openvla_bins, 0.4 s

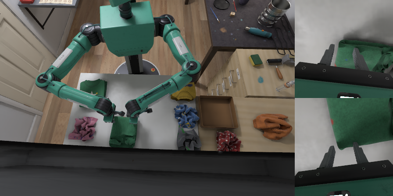R -222 130 944, 5 42 91, -7 91 -41, 46. L -82 138 939, -5 40 91, -8 91 -41, 47. Base. Camera 970, -1 -37 -93

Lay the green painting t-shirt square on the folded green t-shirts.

128 137 143 127 128 128 106 128 137 143 127 129 128 108 128 128 128
